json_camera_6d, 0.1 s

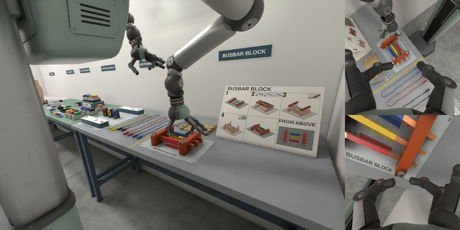R 46 94 692, 17 94 28, 98 -13 -17, 27, tips 0 -24 129, 23 102 129, 0 21 131, -23 101 131. L -141 -226 791, 31 92 -25, -95 28 -16, 50, tips 0 41 140, 23 -102 130, 0 -27 131, -23 -102 130. Base. Camera 387, -7 -95 -29
{"right": {"position": [0.046, 0.094, 0.692], "rotation": [0.124, -0.306, 0.944, 0.978, -0.125, -0.169], "gripper": 0.027, "thumb": [0.000, -0.024, 0.129], "index": [0.023, 0.102, 0.129], "middle": [0.000, 0.021, 0.131], "ring": [-0.023, 0.101, 0.131]}, "left": {"position": [-0.141, -0.226, 0.791], "rotation": [0.075, -0.284, -0.956, -0.949, 0.275, -0.156], "gripper": 0.050, "thumb": [0.000, 0.041, 0.140], "index": [0.023, -0.102, 0.130], "middle": [0.000, -0.027, 0.131], "ring": [-0.023, -0.102, 0.130]}, "base": [0.000, 0.000, 0.000]}

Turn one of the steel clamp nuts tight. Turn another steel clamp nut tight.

{"right": {"position": [0.047, 0.097, 0.693], "rotation": [0.119, -0.305, 0.945, 0.978, -0.127, -0.165], "gripper": 0.027, "thumb": [0.000, -0.024, 0.129], "index": [0.023, 0.102, 0.130], "middle": [0.000, 0.021, 0.131], "ring": [-0.023, 0.103, 0.128]}, "left": {"position": [-0.125, -0.205, 0.800], "rotation": [-0.059, -0.114, -0.992, -0.978, 0.204, 0.035], "gripper": 0.037, "thumb": [0.000, 0.031, 0.129], "index": [0.023, -0.102, 0.129], "middle": [0.000, -0.022, 0.131], "ring": [-0.023, -0.102, 0.129]}, "base": [0.000, 0.000, 0.000]}
